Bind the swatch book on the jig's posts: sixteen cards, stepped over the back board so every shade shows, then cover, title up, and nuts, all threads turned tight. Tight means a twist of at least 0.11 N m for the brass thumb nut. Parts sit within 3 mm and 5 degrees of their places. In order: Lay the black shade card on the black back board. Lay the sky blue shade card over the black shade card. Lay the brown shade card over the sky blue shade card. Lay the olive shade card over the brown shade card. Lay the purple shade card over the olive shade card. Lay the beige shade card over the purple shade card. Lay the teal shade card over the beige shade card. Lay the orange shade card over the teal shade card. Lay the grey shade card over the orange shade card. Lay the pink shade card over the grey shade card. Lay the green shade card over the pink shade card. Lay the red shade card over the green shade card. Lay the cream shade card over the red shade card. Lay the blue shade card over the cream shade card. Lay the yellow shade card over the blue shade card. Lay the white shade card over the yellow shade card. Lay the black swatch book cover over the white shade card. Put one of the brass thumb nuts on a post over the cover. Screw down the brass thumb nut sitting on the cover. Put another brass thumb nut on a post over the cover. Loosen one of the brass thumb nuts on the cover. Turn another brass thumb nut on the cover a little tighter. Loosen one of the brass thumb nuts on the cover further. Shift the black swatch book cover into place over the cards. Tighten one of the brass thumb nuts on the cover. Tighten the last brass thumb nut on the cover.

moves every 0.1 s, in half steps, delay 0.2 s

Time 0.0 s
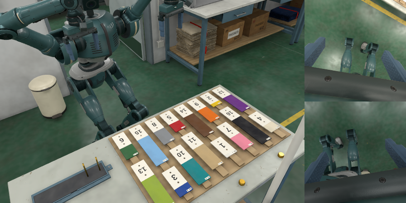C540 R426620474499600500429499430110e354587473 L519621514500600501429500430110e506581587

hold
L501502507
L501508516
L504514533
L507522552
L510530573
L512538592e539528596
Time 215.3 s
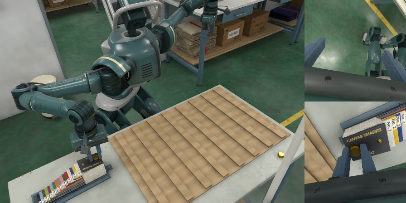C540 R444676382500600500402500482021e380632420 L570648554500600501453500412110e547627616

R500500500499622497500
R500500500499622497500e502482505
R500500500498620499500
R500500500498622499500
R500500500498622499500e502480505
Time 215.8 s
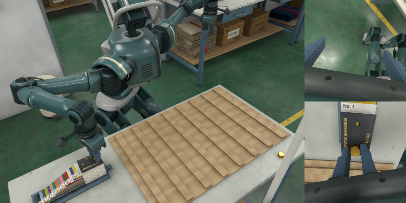C540 R444676382500600501441499581021e381627422 L570648554500600501453500412110e547627616

R500500500496622498500
R500500500496622498500
R500500500498624499500e503476508
R501500498498622499500
R501500498497622501500
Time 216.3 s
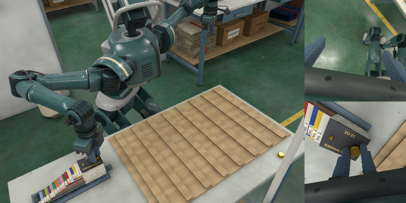C540 R444676382500600501547499588021e381621424 L570648554500600501453500412110e547627616

R500500500497622501500e503472508
R500500500497622501500
R500500500498622499500
R500500500498622499500e510468507
R498500499498624499500e508476506
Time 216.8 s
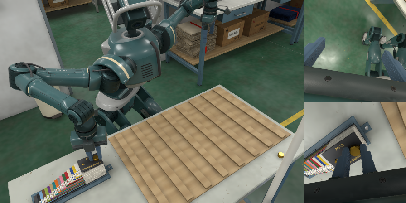C540 R444676382500600500600500497021e383613425 L570648554500600501453500412110e547627616

R498500499498622499500e502496501
R498498499498624499500e502496501
R500500500499622497500e500504500
R500500500498622499500e502496501
R501500498498622499500
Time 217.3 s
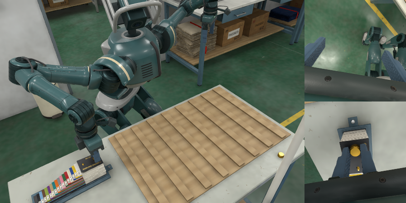C540 R444676382500600500540500408021e384610426 L570648554500600501453500412110e547627616

R500500500498596499510
R500498500498548499509
Re499502502
hold
R500502500500472500500
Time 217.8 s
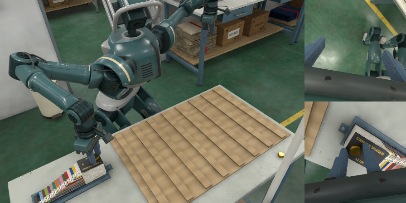C540 R444676382500600500475500403030e385606427 L570648554500600501453500412110e547627616

R500502500500426500500
R500500500502392501500e486536492
R500500500501380503500
R500500500501376503500
R500500500501376503500e491532492
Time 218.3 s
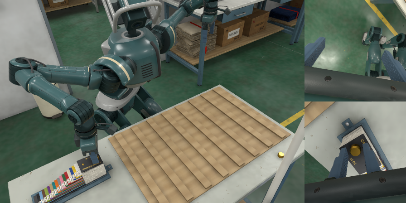C540 R444676382500600500542500409030e383612425 L570648554500600501453500412110e547627616

R500500500502378501500
R500502500502380501500
R500500500502378501500e491530496
R500500500500378500500
R500500500500378500500e496530494
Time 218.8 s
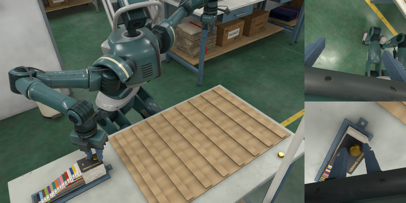C540 R444676382500600500600500498030e381620424 L570648554500600501453500412110e547627616

R500500500501378503500
R500500500502376501500e499524493
R500500500502376501500
R500500500500380500500e497524497
R500500500501378503500
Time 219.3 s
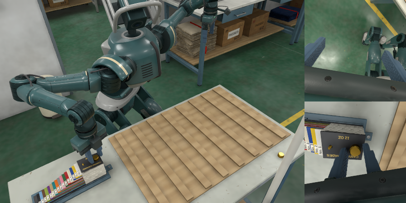C540 R444676382500600500554500584030e380626422 L570648554500600501453500412110e547627616

R500500500502378501500e498522495
R500500500502378501500
R500500500500378500500e499520497
R500500500502378501500
R500502500502378501500e501522494
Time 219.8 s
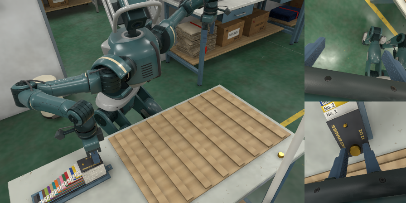C540 R444676382500600500439500579030e380632421 L570648554500600501453500412110e547627616

R500502500500378500500
R500500500499378502500
R500498500501376503500e501492498
R502500501502376501500
R500500500502378501500
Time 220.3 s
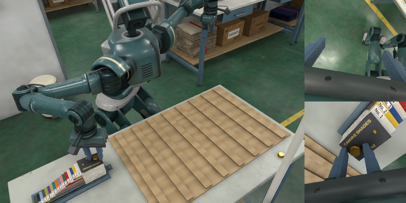C540 R444676382500600500402500479030e380635420 L570648554500600501453500412110e547627616

R500500500500406500500
R500500500500452500500
hold
hold
hold
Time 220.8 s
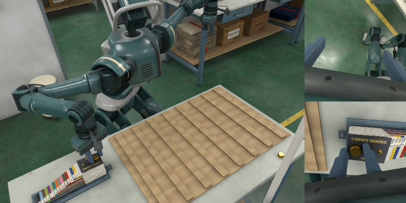C540 R444676382500600500436500423030e380635420 L570648554500600501453500412110e547627616

R500500500500500500470
hold
hold
hold
R500500500500524500500e501504498
R500500500500568500500
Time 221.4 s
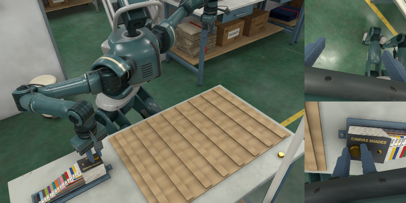C540 R444676382500600500436500423021e380635420 L570648554500600501453500412110e547627616

R500500500498598499500
R500500500498608499500e500484504
R500500500500608500500
R500500500500608500500
R500500500498608499500e500484504
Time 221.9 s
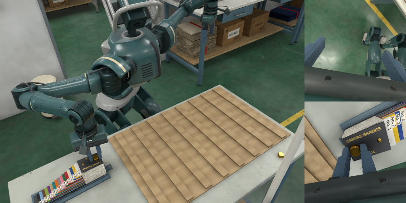C540 R444676382500600500401500485021e380632421 L570648554500600501453500412110e547627616

R500500500498608499500
R500500500498610499500e500486504
R500500500498610499500
R500500500498610499500
R500500500498610499500e499482506
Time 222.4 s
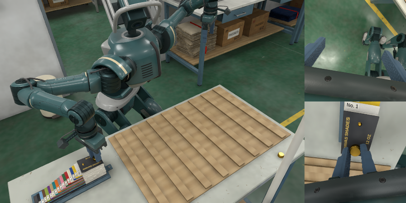C540 R444676382500600500433499574021e381628422 L570648554500600501453500412110e547627616

R500500500498602499500
R500500500498586499500
R500500500498566499500
R500500500498548499500
R500500500497530501500
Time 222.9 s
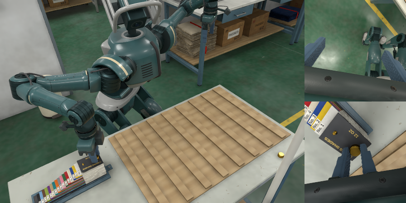C540 R444676382500600501516499599021e381623423 L570648554500600501453500412110e547627616

hold
hold
hold
R500500500498520499500e500506500
R500500500498542499500
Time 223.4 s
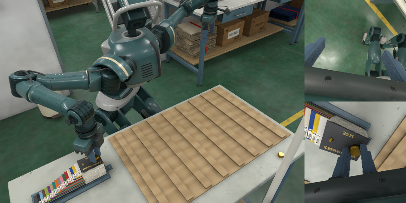C540 R444676382500600500534500594021e381622423 L570648554500600501453500412110e547627616

R500500500500550500500
R500498500500546500500
R500498500500530500500
hold
hold
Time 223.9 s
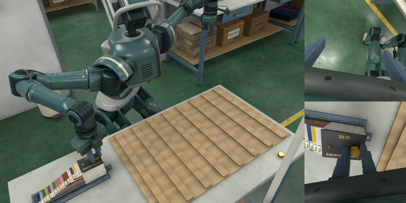C540 R444676382500600500564500577021e381620424 L570648554500600501453500412110e547627616

hold
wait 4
R500496500500520500500
R500496500498542499500
R500498500498552499500
R500498500499548502500
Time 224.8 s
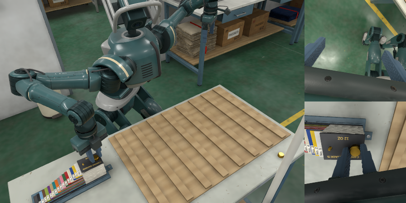C540 R444676382500600501570499572021e381620424 L570648554500600501453501412110e547627616

R500498500499530502500e501496498
R500498500500512500500
hold
hold
R500498500500542500500
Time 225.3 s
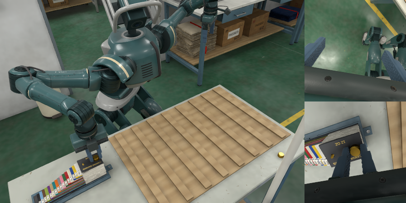C540 R444676382500600500589500545021e382618424 L570648554500600501453500412110e547627616

R500498500498586499500
R500498500498606499500e508474508
R500496500498606499500
R500496500498606499500
R500498500498606499500e507480505
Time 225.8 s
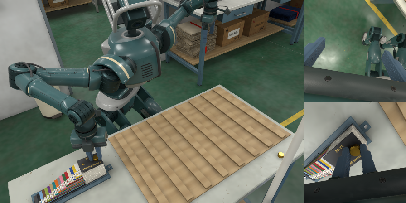C540 R444676382500600500600500497021e383614425 L570648554500600501453500412110e547627616

R500498500498608499500e498502499
R500498500498606499500
R500498500498606499500e500500500
R500498500498606499500e497506501
R500498500499606497500
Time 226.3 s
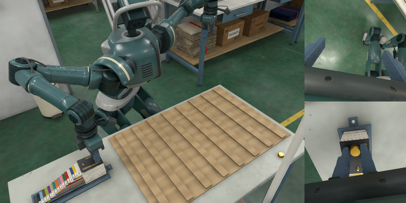C540 R444676382500600500553500415021e384610426 L570648554500600501453501412110e547627616

R501498498498600499510
R501498498498564499509e507482505
R500498500
R499500502500504500500
R499500502500492500500
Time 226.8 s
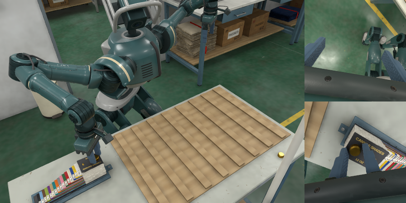C540 R444676382500600500470500405030e385607427 L570648554500600501453500412110e547627616

R500500500500450500500
R500500500502404501500e488532493
R500500500501382503500
R500500500501380503500
R500500500502378501500e491534492
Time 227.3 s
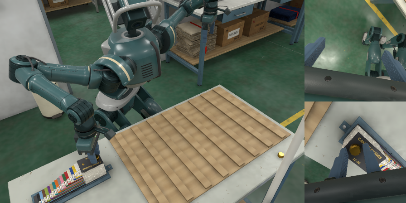C540 R444676382500600500516500401030e383612426 L570648554500600501453500412110e547627616

R500502500502378501500
R500502500502378501500e492532492
R500500500500378500500
R500500500500378500500e496528494
R500500500501378503500
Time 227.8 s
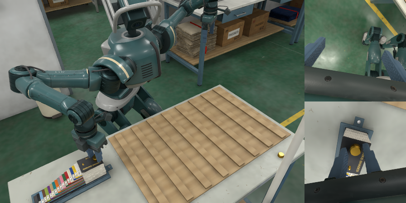C540 R444676382500600500592500460030e382618424 L570648554500600501453500412110e547627616

R500500500501378503500e497524492
R500500500502378501500
R502500501502378501500e496526494
R500500500502378501500
R500500500500378500500e497526497
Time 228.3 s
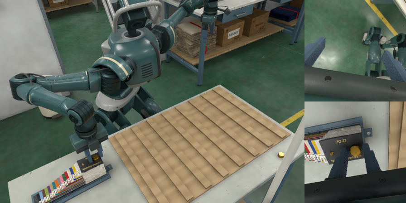C540 R444676382500600500568500574030e381626422 L570648554500600501453500412110e547627616

R500500500500378500500
R500500500502378501500e501522492
R500500500502378501500
R500500500502378501500e501520494
R500500500499378502500
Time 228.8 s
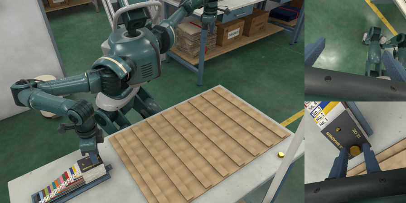C540 R444676382500600500463500593030e380632421 L570648554500600501453500412110e547627616

R500500500499376502500e500522496
R500500500502378501500e501502498
R500500500502378501500
R500500500502378501500
R500500500502378501500
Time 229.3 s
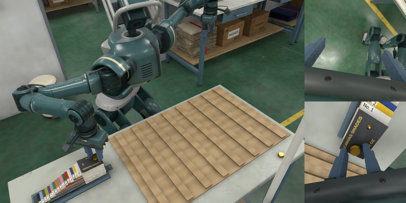C540 R444676382500600500400500508030e380634420 L570648554500600501453500412110e547627616

R500500500500388500500
R500500500500428500500
hold
R500500500499496502500
hold
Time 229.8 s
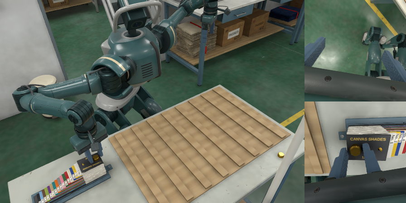C540 R444676382500600500431500428030e380636420 L570648554500600501453500412110e547627616

R500500500500500500471
hold
hold
hold
R500500500500508500500
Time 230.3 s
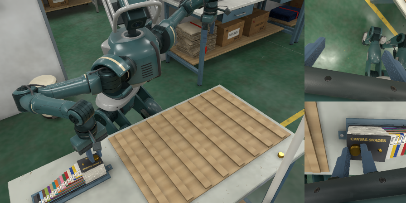C540 R444676382500600500431500427021e380636420 L570648554500600501453500412110e547627616

R500500500500550500500e500498500
R500500500500594500500
R500500500498616499500e501486503
R500500500498620499500
R500500500498622499500
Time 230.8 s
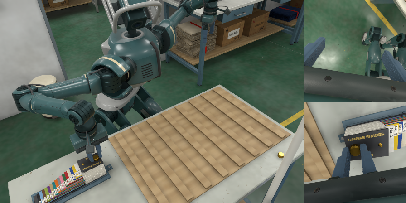C540 R444676382500600500411500455021e380635420 L570648554500600501453500412110e547627616

R500500500498620499500e500482504
R500500500498622499500
R500500500499622497500e499486506
R500500500499622497500
R500500500498620499500
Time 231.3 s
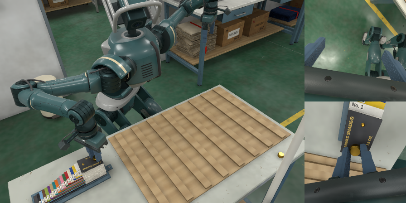C540 R444676382499600500427499569021e380629421 L570648554500600501453500412110e547627616

R500500500498620499500e501480507
R500500500496622498500
R500500500496622498500
R500500500497622501500e502476505
R500500500497622501500
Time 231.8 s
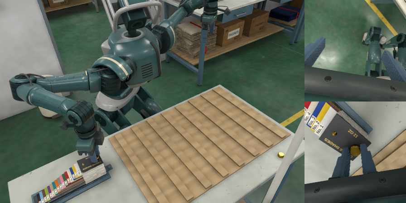C540 R444676382501600500529499596021e381623423 L570648554500600501453500412110e547627616

R500500500498622499500
R500500500498620499500e508470506
R500500500500622500500
R500500500500620500500e507474505
R500500500498620499500
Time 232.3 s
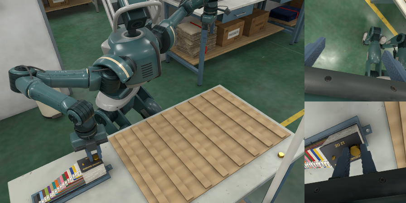C540 R444676382500600500599500517021e382615425 L570648554500600501453500412110e547627616

R500500500498620499500
R500500500498622499500e505484502
R500500500498622499500e500500500
R500500500498620499500
R500500500498622499500e508474508
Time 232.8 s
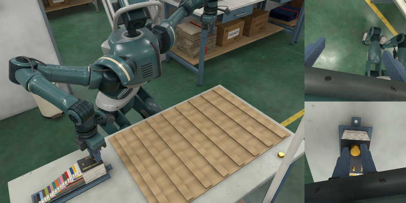C540 R444676382500600500559500419021e384610426 L570648554500600501453500412110e547627616

R501500498498612499510
R501500498498572499508
hold
hold
R498500499500492500500
